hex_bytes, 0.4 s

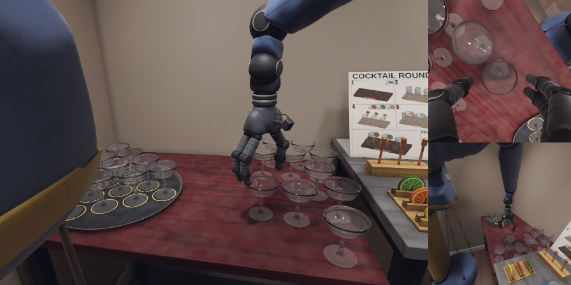R 121 302 616, 1 100 0, -84 1 -55, 104, tips 0 -64 177, 15 63 178, -15 62 178. Camera 446, -1 34 94, 100 3 0

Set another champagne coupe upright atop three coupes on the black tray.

7FC7FF9068008007FE6158008498028007C88018007BC800
